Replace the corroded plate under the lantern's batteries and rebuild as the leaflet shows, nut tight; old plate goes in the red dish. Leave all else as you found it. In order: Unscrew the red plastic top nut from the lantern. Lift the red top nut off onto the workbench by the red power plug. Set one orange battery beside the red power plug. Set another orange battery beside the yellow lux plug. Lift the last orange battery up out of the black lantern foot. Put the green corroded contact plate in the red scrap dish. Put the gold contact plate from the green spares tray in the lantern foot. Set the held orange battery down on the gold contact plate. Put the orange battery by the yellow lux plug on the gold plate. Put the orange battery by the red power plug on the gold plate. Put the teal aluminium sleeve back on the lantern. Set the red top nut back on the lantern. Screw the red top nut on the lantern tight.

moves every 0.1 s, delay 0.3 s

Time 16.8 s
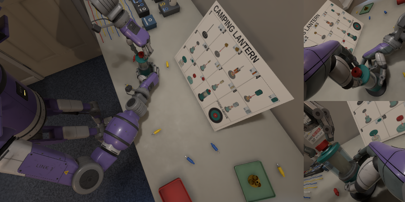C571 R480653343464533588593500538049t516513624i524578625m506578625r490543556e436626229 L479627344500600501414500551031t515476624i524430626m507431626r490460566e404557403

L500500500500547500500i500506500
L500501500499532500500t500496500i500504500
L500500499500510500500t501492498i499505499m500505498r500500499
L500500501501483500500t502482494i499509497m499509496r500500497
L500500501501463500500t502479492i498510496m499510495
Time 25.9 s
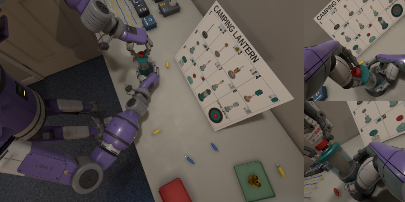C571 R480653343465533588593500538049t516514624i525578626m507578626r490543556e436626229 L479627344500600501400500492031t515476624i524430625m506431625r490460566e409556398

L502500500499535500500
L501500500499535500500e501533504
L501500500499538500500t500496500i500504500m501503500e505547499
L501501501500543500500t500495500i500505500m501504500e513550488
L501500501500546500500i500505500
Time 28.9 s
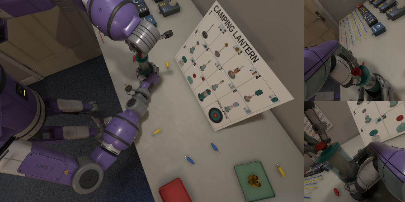C571 R480653343464533588593500538049t516514624i525578626m507578626r490543556e436626229 L480626344500600501554500416019t514470624i524437625m506436624r490457556e430567359

Lt500503500i500497500m500497500
L500500500500501500500i500497500m500498500r500500501
L500500500500520501500i500497500m500498500r500501505
L501500500500543500500t501501500r500503506
L500500501500557500500m500498500r500503507e489479537
L499500501500561500500m500499501r500501505
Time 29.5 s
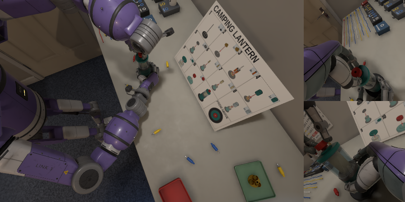C571 R480653343464533588593500538049t516514624i525578626m507578626r490543556e436626229 L479626344500600500556500417028t514475624i524433625m506433624r490457556e430567358

L499500500500560500500m500499501r500500504
L500501500500559501500i500499500
L500501500500560501500
L500500500499560500500r500500501e471494544
L500500500499559500500
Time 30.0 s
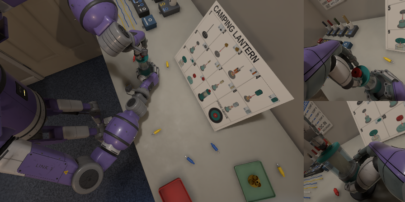C571 R480653343464533588593500538049t516514624i525578626m507578626r490543556e436626229 L480626344501600501464501407030t515476624i524431625m506430625r490460564e424559376

L499500501499559501500e469501537
L500500501499554500500
L501500501499545500500e482498517
L501501501499538501500
L502499501499536500500
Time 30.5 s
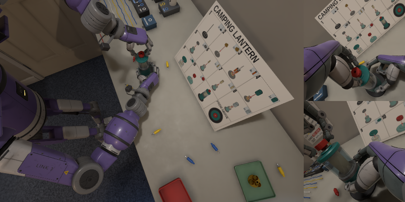C571 R480653343464533588593500538049t516514624i525578626m507578626r490543556e437626229 L479627344500600501401500489031t515476624i524430625m506430625r490460566e409557398

L502500501498536500500
L502500500499534500500e500533505
L501500500500536500500t500497500i500502500m500503500e505546500
L500501500500542501500t500496500i500504500m500505500e512551490
L500501501500547501500m500505500
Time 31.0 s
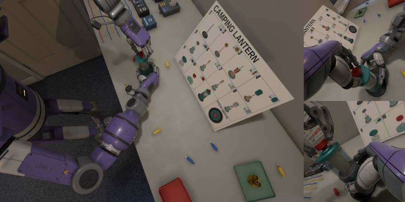C571 R480653343464533588593500538049t516514624i525578626m507578626r490543556e436626229 L479626344500600501419500559031t515476624i524430625m506430625r490460566e404559404

L500502500499535500500t500496500i500504500m500504500
Lt500497500i500504500m500503500
L500500500501488500500t500498499i499500500m500501499
L500501501501466501500t501484495i499505498m500507496r500500498
L500501501501456500500t503473490i498510496m500513494r500500497
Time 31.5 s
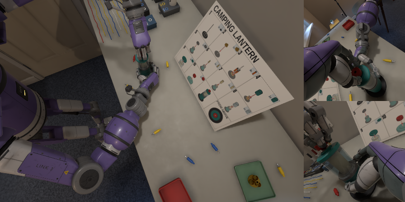C571 R480653343464533588593500538049t516514624i525578626m507578626r490543556e436626229 L479626344500600499477501597023t515473624i524434625m506435625r490460566e410578398

L500500500500455499500t504472489i498512496m499514494
L500499499499457499500t504473489i498513496m499514494r500500497e490488509
L500499499499457500500r500500497
L501499499500456500500t503475491m500513495
L501500499500456500500t502479493i498511497m500511496r500500497
